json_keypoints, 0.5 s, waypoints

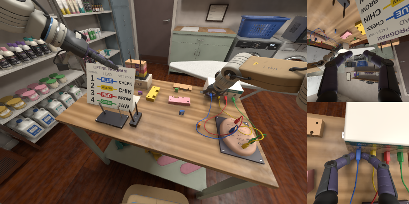R 661 -270 44, 55 -16 -82, -14 -98 10, 14, tips 0 -15 145, 0 16 146. L 467 220 292, 53 -49 -69, 68 74 0, 27, tips 0 22 146, 0 -21 147. Base. Camera 114 13 460, 72 10 -69, 14 -99 0
{"right": {"points": [594.7, -250.8, 142.5, 663.5, -253.6, 42.7, 658.6, -287.1, 46.1], "thumb": [0.0, -14.7, 144.7], "index": [0.0, 15.9, 146.0]}, "left": {"points": [403.8, 278.9, 375.2, 483.4, 237.7, 292.0, 451.6, 203.1, 292.0], "thumb": [0.0, 22.3, 146.2], "index": [0.0, -21.2, 146.8]}, "base": [0.0, 0.0, 0.000]}

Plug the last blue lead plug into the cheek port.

{"right": {"points": [572.7, -245.0, 202.1, 642.9, -240.6, 102.2, 636.7, -286.1, 106.5], "thumb": [0.0, -21.7, 145.7], "index": [0.0, 21.6, 146.4]}, "left": {"points": [403.6, 278.5, 375.4, 483.1, 237.2, 292.2, 451.3, 202.7, 292.2], "thumb": [0.0, 22.4, 146.2], "index": [0.0, -21.3, 146.8]}, "base": [0.1, 0.0, 0.000]}
